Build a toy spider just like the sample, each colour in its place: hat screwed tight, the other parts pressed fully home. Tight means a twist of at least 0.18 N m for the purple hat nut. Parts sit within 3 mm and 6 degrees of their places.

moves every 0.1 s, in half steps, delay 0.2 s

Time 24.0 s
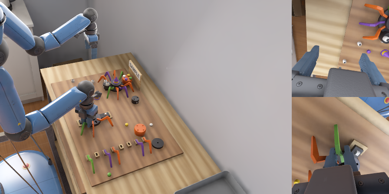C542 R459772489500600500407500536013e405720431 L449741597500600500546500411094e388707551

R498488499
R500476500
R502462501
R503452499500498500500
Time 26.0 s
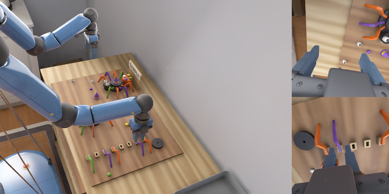C542 R523764465499600500411499455023e447706441 L449741597500600500546500411094e388707551

hold
hold
R500518500
R500532500
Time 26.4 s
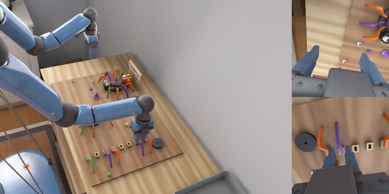C542 R523764465500600500411500455023e447706441 L448741597500600500546500411094e388707551

R500532500
R500528500
R498518499
hold
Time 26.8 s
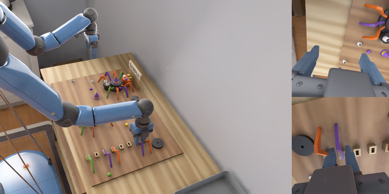C542 R523770465500600500411500455023e447706441 L449741597500600500546500411094e388707551

hold
R500502500500500500477
hold
hold
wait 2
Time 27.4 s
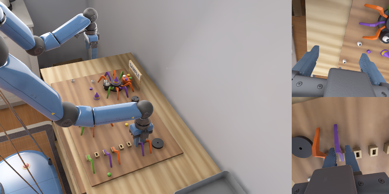C542 R523771465500600500411500455023e447706441 L449741597500600500546500411094e388707551

hold
hold
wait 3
R500488500
R497472501
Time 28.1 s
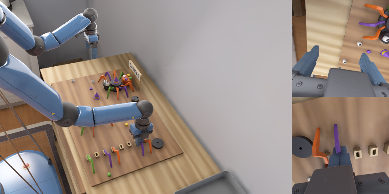C542 R523771465500600500411500455006e447706441 L449741597500600500546500411094e388707551

R487464506500498500500
R470462515500496500500
R443464532500490500500
R417472545500486500500
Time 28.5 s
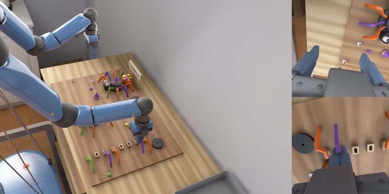C542 R521765466500600500411500454006e444708441 L449741597500600500546500411094e388707551

R398480552500484500500
R391488557501482503500
R387498560501482503500
R390506559499482502500
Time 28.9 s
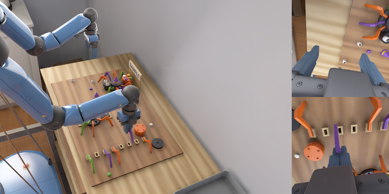C542 R502758476501600500417501445006e429714441 L448741597500600500546500411094e388707551

R400524553499484502500
R413540547501486503500
R440544532502490501500
R469540517
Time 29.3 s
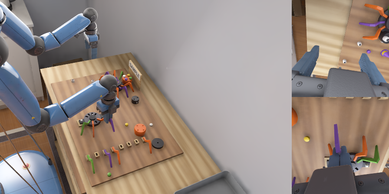C542 R481760487501600499424500435006e419717440 L448741597500600500546500411094e388707551

R487526506
hold
R500504500
hold
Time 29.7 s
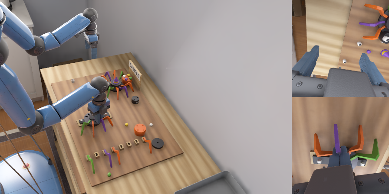C542 R473767492500600500427500432006e414718439 L448741597500600500546500411094e388707551

hold
R500506500
R502510501499498502500
R503514499
R501518498500500500500
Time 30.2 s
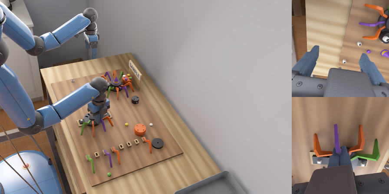C542 R473768492500600500427500432006e414718439 L448741597500600500546500411094e388707551

R500518500
R499516502
R500510500
hold
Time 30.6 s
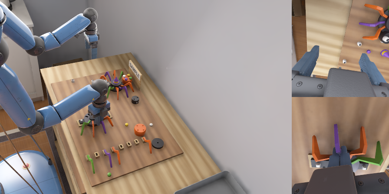C542 R473771492499600500427499432006e414718439 L449741597500600500546500411094e388707551

hold
hold
R500508500500500500514
R500506500500500500507
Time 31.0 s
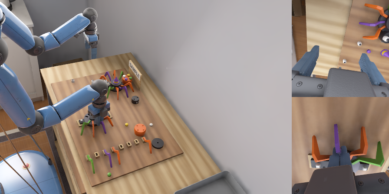C542 R473771492500600500427500432006e414718439 L448741597500600500546500411094e388707551

hold
hold
hold
R498500499
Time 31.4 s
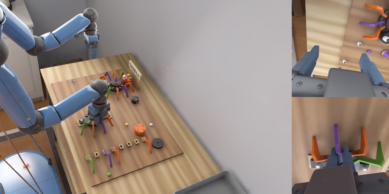C542 R473772492500600500427500432013e414718439 L448741597500600500546500411094e388707551

R498488499
R500472500
R500456500
R501446498
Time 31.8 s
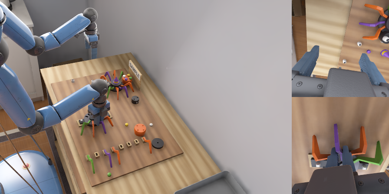C542 R473769492500600500427500432013e414718439 L448741597500600500546500411094e388707551

R504454489500502500500
R510472471500506500500
R518494441500510500500
R526510414500516500510
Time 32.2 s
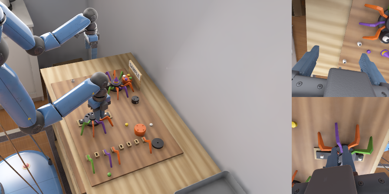C542 R474759489500600500425500433013e414718438 L449741597500600500546500411094e388707551

R533520394499520502500
R536524385500520500500
R535524386498520499500
R533522394498520499500
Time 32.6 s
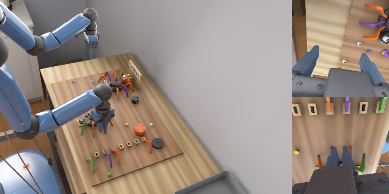C542 R481762467500600501417500444018e411719432 L449741597500600500546500411094e388707551

R527518421498514499500
R517514450498508499500
R509508475498504499500
R502504492
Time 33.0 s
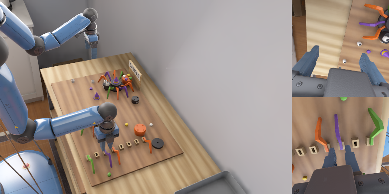C542 R486765450500600500412500453023e410719429 L448741597500600500546500411094e388707551

hold
hold
R500516500500502500500
R500530500500504500500
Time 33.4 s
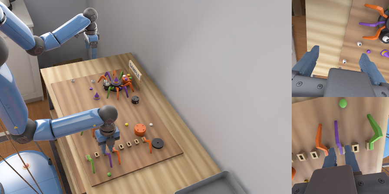C542 R487766448500600500411500454023e410719429 L448741597500600500546500411094e388707551

R500534500
R500528500
R500518500
hold
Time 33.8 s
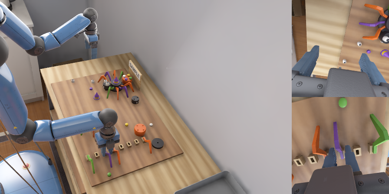C542 R487771448500600500410500456023e410719429 L449741597500600500546500411094e388707551

hold
R498500499500500500477
R498502499
R500504500
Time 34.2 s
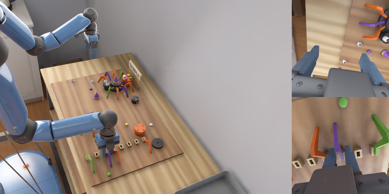C542 R487772448500600500410500456023e410719429 L448741597500600500546500411094e388707551

hold
hold
hold
hold
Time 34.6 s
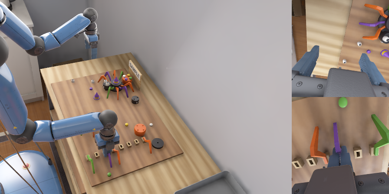C542 R487773448500600500410500456006e410719429 L449741597500600500546500411094e388707551

hold
R500486500
R499468502
R497450505500492500500
R493436512500480500500
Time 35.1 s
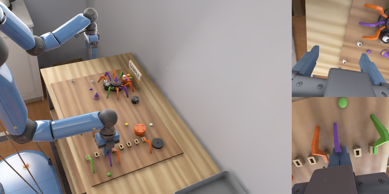C542 R487770448500600500410500456006e410719429 L449741597500600500546500411094e388707551

R486436529500454500500
R478448547500428500500
R471468562501406498500
R466488571502392497500
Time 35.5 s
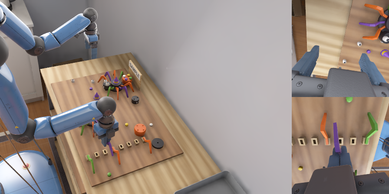C542 R485756453501600500425500434006e411719429 L449741597500600500546500411094e388707551

R463500573500388500500
R462506570498388503500
R464508571498386503500
R465506572499386502500
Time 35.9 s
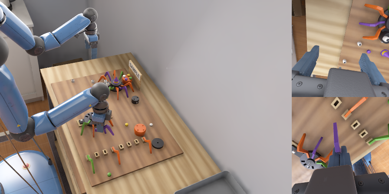C542 R476754470501600500509500400006e409719432 L448741597500600500546500411094e388707551

R464506571502388501500
R464506571502388501500
R464506571500386500500
R463506573500386500500
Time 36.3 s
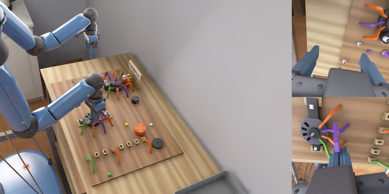C542 R468755486500600500582500443006e410719435 L449741597500600500546500411094e388707551

R464508571502388501500
R465510570502390501500
R468526564500400500500
R474546554500414500500
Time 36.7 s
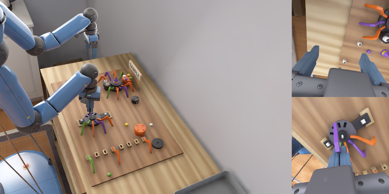C542 R461756500500600500599500516006e412718440 L448741597500600500546500411094e388707551

R482558536502442501500
R490560517502472501500
R497538505502490501500
R500514500
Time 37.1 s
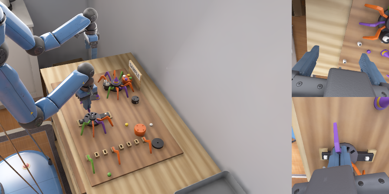C542 R455766511500600499575501566006e412717445 L448741597500600500546500411094e388707551

R501504498501500498500
hold
hold
R500504500
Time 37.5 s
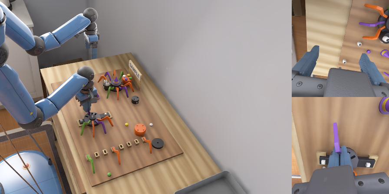C542 R455769511500600500573500568006e412717444 L449741597500600500546500411094e388707551

R499510497
R499516497
R501520498
R501520498
R500516500
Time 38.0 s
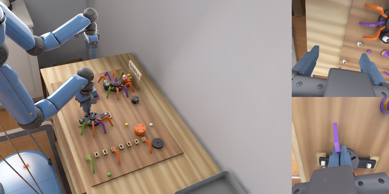C542 R455771511500600500573500568006e412718444 L448741597500600500546500411094e388707551

hold
hold
hold
R500508500500498500515
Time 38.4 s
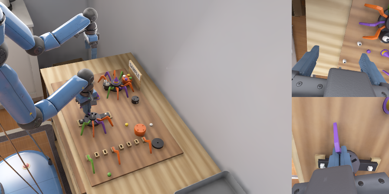C542 R455773511501600500573499568006e412718444 L448741597500600500546500411094e388707551

R500508500500498500507
hold
hold
hold
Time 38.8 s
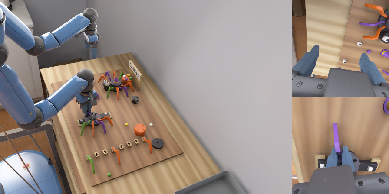C542 R455773511500600500573499568018e412718444 L448741597500600500546500411094e388707551

R498496499
R498474499
R501452498
R513444498500502500500
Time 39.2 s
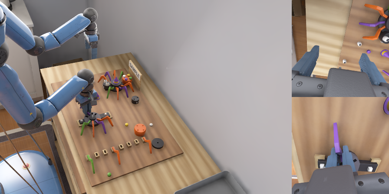C542 R455772511500600500573500569013e412718444 L449741597500600500546500411094e388707551

R531450495
R563468487499504502500
R590484480499506502519
R609492475500506500500
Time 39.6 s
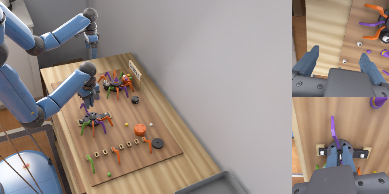C542 R460760510500600501574499568013e413717445 L448741597500600500546500411094e388707551

R619498474498506499500
R622512473498508499500
R617528473501508498500
R599548476501506498500
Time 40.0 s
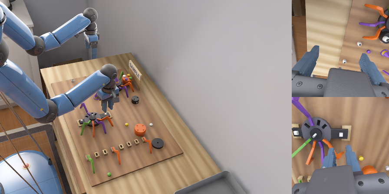C542 R489760503499600500578501563032e429712451 L449741597500600500546500411094e388707551

R576560484
R544552491499502497500
R521536496
R504520500
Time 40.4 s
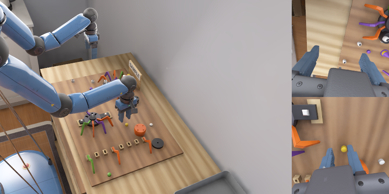C542 R506770499499600500580501560032e440706454 L449741597500600500546500411094e388707551

hold
hold
R500502500
R500504500
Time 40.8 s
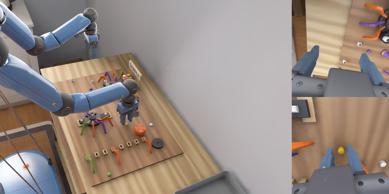C542 R506773499500600500580500560032e441706454 L448741597500600500546500411094e388707551

R502512501
R500518500
R500518500
R500518500
hold
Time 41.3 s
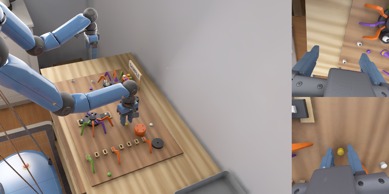C542 R506775499500600500580500560032e441705455 L449741597500600500546500411094e388707551

R500504500
R500502500502500501468
hold
R500504500500500500500
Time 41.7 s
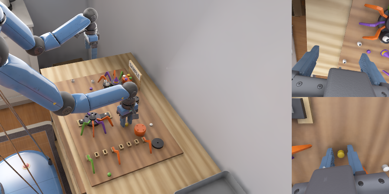C542 R506777499500600500580500560032e441705455 L449741597500600500546500411094e388707551

hold
hold
hold
hold
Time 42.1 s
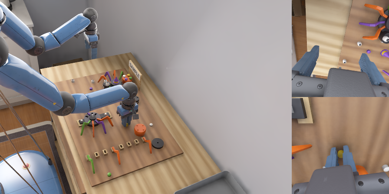C542 R506777499500600500580500560015e442705455 L448741597500600500546500411094e388707551

hold
R506478497
R516452493500502500500
R536444481500508500500
R554450471500510500500
R553478473500510500500
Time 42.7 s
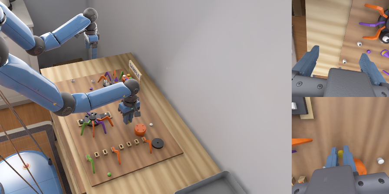C542 R509770498500600500581500559015e442705454 L448741597500600500546500411094e388707551

R541506477499508502500
R523512488
hold
hold
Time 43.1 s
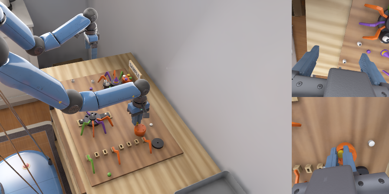C542 R519766492499600500584501554015e449701454 L449741597500600500546500411094e388707551

hold
hold
R500504500501502498500
R500508500
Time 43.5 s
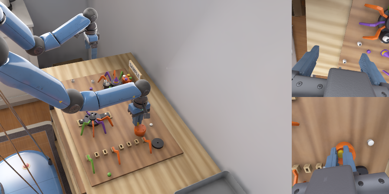C542 R519766492500600500584500554015e450700454 L448741597500600500546500411094e388707551

R499514502
R499516502
R500516500
R498516499
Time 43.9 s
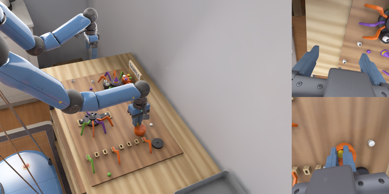C542 R519768493500600501585499553015e450700454 L449741597500600500546500411094e388707551

hold
hold
R498506499
R498498499
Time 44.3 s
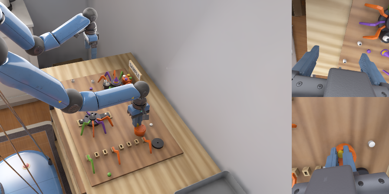C542 R519768493501600501585499553015e450700454 L448741597500600500546500411094e388707551

hold
hold
hold
R500500500
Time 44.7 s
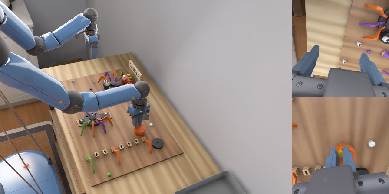C542 R519768493500600501585500553015e450701454 L449741597500600500546500411094e388707551

R500500500
R500494500
R501490498
R502490488500504500500
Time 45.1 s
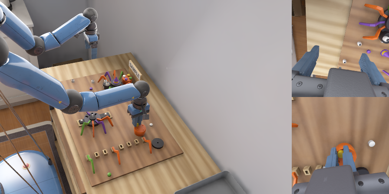C542 R519767493500600501585499553015e449701454 L449741597500600500546500411094e388707551

R503494474500510500500
R505500468499512502500
R505506471499510502500
R503506483500506500500
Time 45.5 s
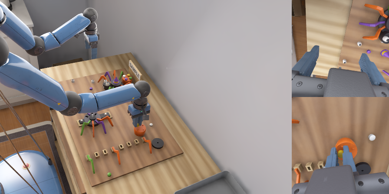C542 R520765488500600500588500548015e449702451 L448741597500600500546500411094e388707551

hold
hold
hold
R500506500
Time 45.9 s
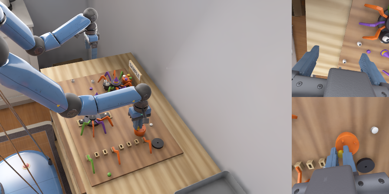C542 R520766486500600501589500545015e449702450 L449741597500600500546500411094e388707551

R500510500
R500514500
R500516500
R500516500
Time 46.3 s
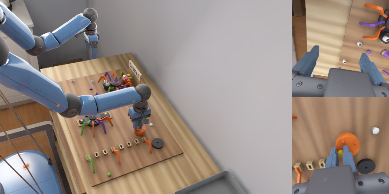C542 R520767486500600500589500545015e449702450 L449741597500600500546500411094e388707551

R500516500
R500516500
hold
R500508500
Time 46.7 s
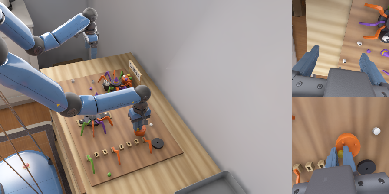C542 R520768486500600500589500545015e449702451 L448741597500600500546500411094e388707551

R500500500
hold
hold
R497498501
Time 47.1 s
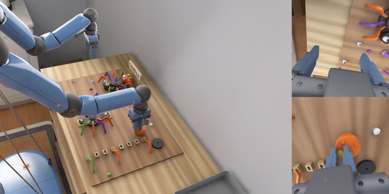C542 R521768486500600500589500545015e449702450 L449741597500600500546500411094e388707551

hold
hold
R501508498
R501510498500500500515
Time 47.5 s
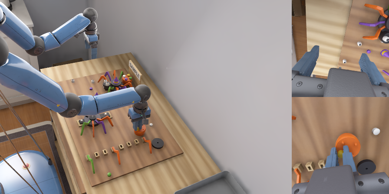C542 R520768486500600500589500545015e449702450 L448741597500600500546500411094e388707551

R500506500500500500507
hold
hold
hold
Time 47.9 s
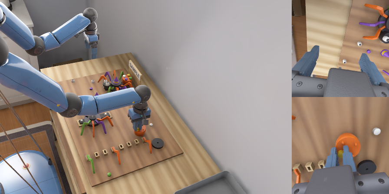C542 R520768486500600500589500545015e449702450 L448741597500600500546500411094e388707551

hold
hold
R500500500
hold
